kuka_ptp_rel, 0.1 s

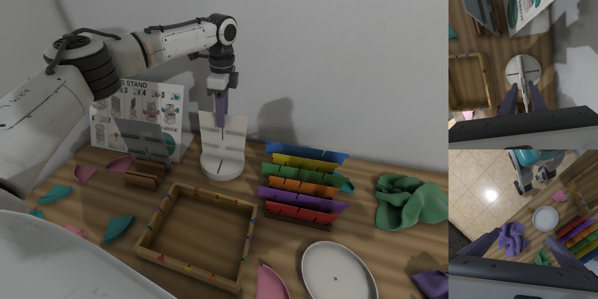R joints 111 70 -77 126 -63 111 -82, 310 -290 345, 0 0 -100, 58 81 0, 128. L joints 95 31 -93 55 94 -92 -54, 607 284 216, 0 0 -100, 97 22 0, 30. Torso joints 391. Base. Camera 143 38 585, 64 33 -69, 46 -89 0

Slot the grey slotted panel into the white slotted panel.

L: PTP_REL {A1 0.99, A2 -0.26, A3 0.50, A4 -0.57, A5 0.09, A6 -1.34, A7 -0.25}
